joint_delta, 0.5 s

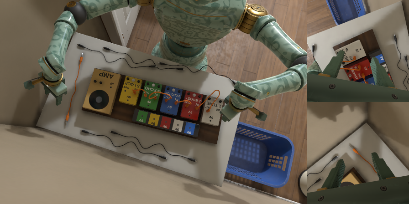R joints 110 54 -69 72 100 -111 -103, 675 -472 1033, 45 -23 -86, -46 -89 -1, 58. L joints 135 42 -93 95 154 -138 -20, 538 248 1073, 13 17 -98, 82 -57 1, 58. Torso joints 196. Base. Camera 729 -17 1944, -17 -5 -98, -29 96 0

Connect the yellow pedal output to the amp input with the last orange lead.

R349563544579333810280500 L500501500501500500500500 B500500500
